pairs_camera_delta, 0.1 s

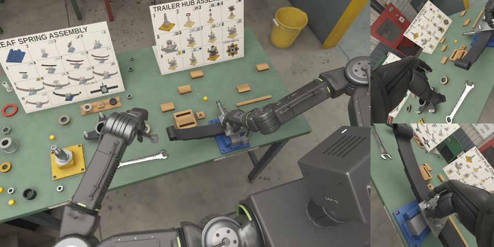R 167 20 994, -4 49 87, -68 -66 34, 10, tips 4 22 105, 22 52 107, 6 37 62, -8 35 55, -18 34 49. L -134 16 849, -3 49 87, -14 86 -48, 45, tips 13 0 104, 13 -79 106, 6 -37 62, -8 -34 55, -18 -33 50. Base. Camera 988, 3 -48 -88

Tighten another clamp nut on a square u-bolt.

R: grip=-9 thumb thumb_x=-2 thumb_y=+8 thumb_z=-1 index index_x=+1 index_y=-7 index_z=-2 middle middle_x=+0 middle_y=+0 middle_z=+0 ring ring_x=+0 ring_y=+0 ring_z=+0 little little_x=+0 little_y=+0 little_z=+0 | L: position x=+0 y=+0 z=+0 grip=-1 thumb thumb_x=+0 thumb_y=+0 thumb_z=+0 index index_x=+0 index_y=+0 index_z=+0 middle middle_x=+0 middle_y=+0 middle_z=-1 ring ring_x=+0 ring_y=+0 ring_z=-1 little little_x=+0 little_y=+0 little_z=+0 | base forward=+0 left=+0 turn_left=+0.0
